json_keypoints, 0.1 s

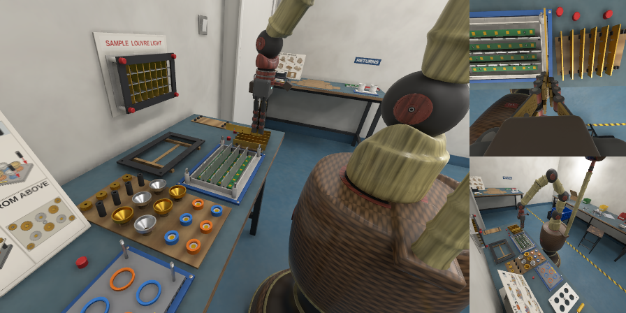R 422 -153 118, 0 0 -100, 17 -98 0, 2. Base. Camera 149 530 412, 41 -76 -50, -86 -50 7
{"arm": {"points": [422.3, -152.0, 237.7, 420.2, -141.9, 117.6, 424.0, -163.3, 117.7]}, "base": [0.0, 0.0, 0.000]}

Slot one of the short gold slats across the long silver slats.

{"arm": {"points": [417.7, -117.0, 218.7, 416.3, -106.3, 98.8, 419.7, -126.0, 98.7]}, "base": [0.2, 0.0, 0.000]}
